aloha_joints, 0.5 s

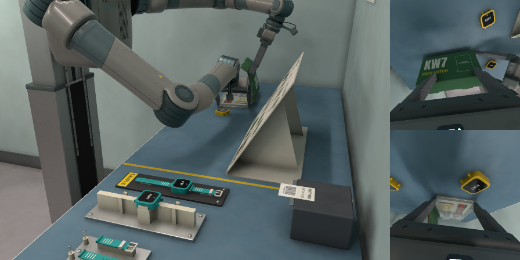R joints 52 -1 -78 91 -119 56 -13, 463 310 26, -6 71 -71, -100 -8 0, 116. L joints 90 59 -95 95 102 -101 39, 522 422 149, -35 -1 -94, 5 -100 -1, 120. Torso joints 692. Base. Camera 769 -1068 472, -30 88 -38, 95 32 -1
[1.568, 1.036, -1.658, 1.657, 1.776, -1.765, 0.682, 0.94, 0.906, -0.011, -1.356, 1.587, -2.081, 0.984, -0.232, 0.91, 0.692, 0.000, 0.000, 0.000]

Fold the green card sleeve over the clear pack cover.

[1.521, 1.161, -1.686, 1.904, 1.740, -1.683, 0.805, 0.94, 0.911, -0.016, -1.362, 1.583, -2.089, 0.994, -0.225, 0.83, 0.691, 0.000, 0.000, 0.000]
